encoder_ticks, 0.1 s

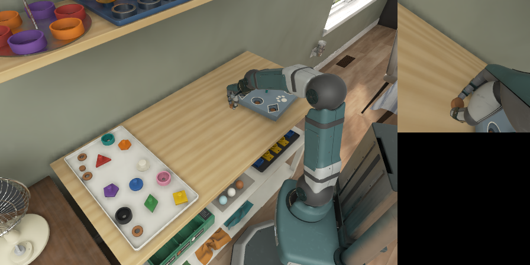R joints 53 11 112 20 1, 389 -419 94, 1 0 -100, 59 -81 0, 11, tips 16 26 124, 16 60 126, 7 44 64. Torso joints 492. Base. Camera 315 545 898, 17 -67 -72, -97 -22 -2
2656,2169,3321,2279,2054,11,16,26,124,16,60,126,7,44,64,492,0,0,2048

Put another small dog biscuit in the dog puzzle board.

2726,2181,3299,2292,2050,0,16,34,122,17,52,124,7,44,64,492,0,0,2048
